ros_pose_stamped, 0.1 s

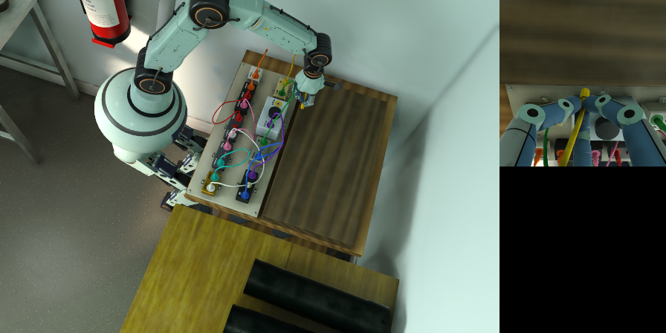R 447 120 927, 2 0 -100, -50 -87 -1, 4, tips 0 -11 147, 9 5 147, -8 4 147. Base. Camera 440 -784 2196, -7 43 -90, 95 31 8
pose: {position: {x: 0.4469, y: 0.1196, z: 0.9274}, orientation: {x: -0.966, y: 0.258, z: -0.010, w: 0.005}}
gripper: {position: 0.0039}
thumb: {thumb_x: 0.0000, thumb_y: -0.0107, thumb_z: 0.1471}
index: {index_x: 0.0088, index_y: 0.0046, index_z: 0.1474}
middle: {middle_x: -0.0082, middle_y: 0.0041, middle_z: 0.1471}
base: {forward: 0.0000, left: 0.0000, turn_left: 0.000}

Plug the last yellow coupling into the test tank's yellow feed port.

pose: {position: {x: 0.4027, y: 0.1237, z: 0.9264}, orientation: {x: -0.965, y: 0.262, z: -0.001, w: 0.005}}
gripper: {position: 0.0006}
thumb: {thumb_x: 0.0000, thumb_y: -0.0100, thumb_z: 0.1468}
index: {index_x: 0.0067, index_y: 0.0038, index_z: 0.1466}
middle: {middle_x: -0.0066, middle_y: 0.0040, middle_z: 0.1468}
base: {forward: -0.0001, left: -0.0001, turn_left: 0.000}
